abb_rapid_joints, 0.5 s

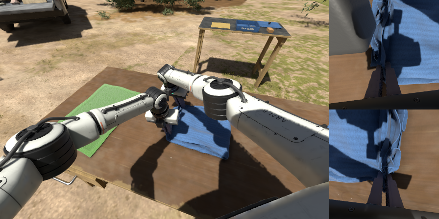R joints 76 2 -100 16 72 -75 -111, 655 -284 824, 9 -39 -92, 75 63 -20, 8. L joints 72 -13 -95 46 79 -63 30, 515 -158 819, 10 -23 -97, -52 -84 14, 8. Torso joints 401. Base. Head -17 46. Camera 145 -23 1372, 67 -21 -72, -30 -95 0
T_ROB_R: MoveAbsJ [75.6,2.2,-100.5,15.8,72.0,-75.2,-111.4], vmax, fine, tool0;
T_ROB_R: g_MoveTo 7.9;
T_ROB_L: MoveAbsJ [72.4,-13.5,-94.5,46.1,79.0,-63.5,30.1], vmax, fine, tool0;
T_ROB_L: g_MoveTo 8.3;
Set_torso [401.0];
Set_base [0.0,0.0,0.0];
Set_head [-17.3,45.9];

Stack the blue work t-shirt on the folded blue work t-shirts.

T_ROB_R: MoveAbsJ [77.4,7.5,-100.2,25.9,71.7,-77.0,-107.8], vmax, fine, tool0;
T_ROB_R: g_MoveTo 5.5;
T_ROB_L: MoveAbsJ [73.6,-13.0,-94.3,48.0,78.6,-65.1,31.6], vmax, fine, tool0;
T_ROB_L: g_MoveTo 6.0;
Set_base [-0.1,0.0,0.0];
